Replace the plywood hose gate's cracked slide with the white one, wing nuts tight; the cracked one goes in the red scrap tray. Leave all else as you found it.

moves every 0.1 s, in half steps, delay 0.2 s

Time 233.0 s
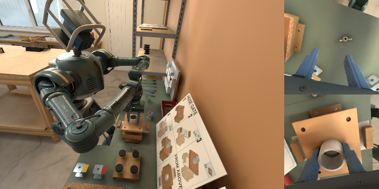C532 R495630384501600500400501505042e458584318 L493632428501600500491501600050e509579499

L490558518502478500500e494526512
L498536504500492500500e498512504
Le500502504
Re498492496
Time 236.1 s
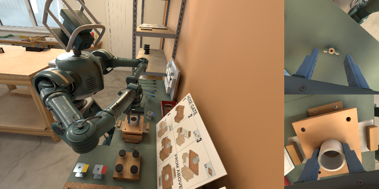C532 R495633384501600500400501505042e458585318 L489645434500600500464500593050e507585507

R498506502
R498506500
hold
R500508500
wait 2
R500508498500498500500
hold
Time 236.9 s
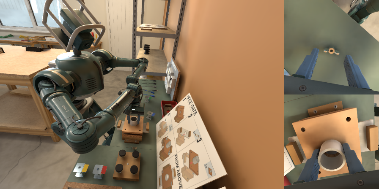C532 R495633384501600500400501505042e458585318 L489645434500600500464500593050e507585507

R502506498500500500500
R502506498500504500500
R502506500500500500500
R502506500500498500500
R502506502502500500500
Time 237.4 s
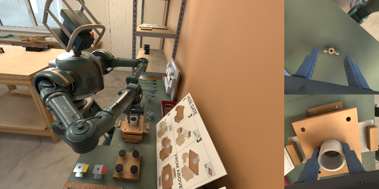C532 R495633384501600500400501505042e458585318 L489645434500600500464500593050e507585507

R500504502502504500500
R500504500502500500500
R500504500500496500500
R498500498500500500500
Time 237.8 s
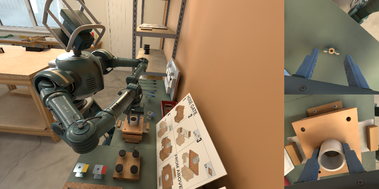C532 R495634385501600500400501506042e458585318 L489645434500600500464500593050e507585507

R500498498500504500500
hold
R502500498500500500500
hold
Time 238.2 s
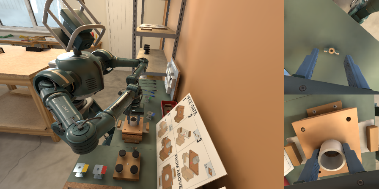C532 R495634385501600501400501506042e458586318 L489645434500600500464500593050e507585507

hold
R502504500498500500500
R500508500
R500512500
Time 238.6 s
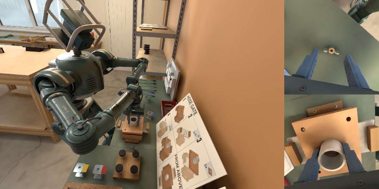C532 R495634384501600501400501505042e458586318 L489645434500600500464500593050e507585507

R500510500
hold
R500504500
hold
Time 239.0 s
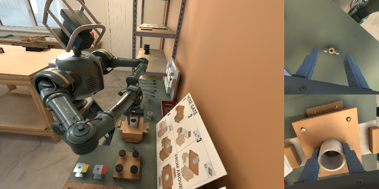C532 R495636384501600501400501505042e458586318 L489645434500600500464500593050e507585507

hold
R500504500498500498515
hold
R500502500
hold
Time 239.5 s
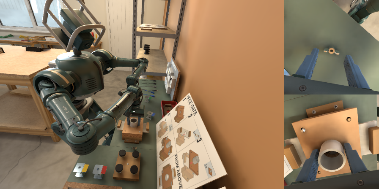C532 R495637384501600500400501505052e458587318 L489645434500600500464500593050e507585507

R500486500500500500500
R500464500
R500448486
R503444460
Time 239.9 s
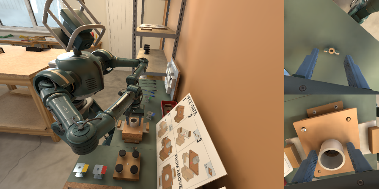C532 R495633384501600500400501505057e458585318 L489645434500600500464500593050e507585507

R505458434500502500496
R506478416
R506502408500502502496
R506526412500504502500
